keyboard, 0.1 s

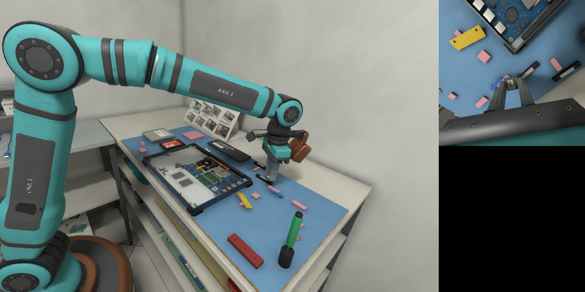R 194 368 564, 0 100 0, -15 0 99, 25. Camera 431, 2 43 90, 100 -5 0

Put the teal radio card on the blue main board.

> a21 s3 e9 x3
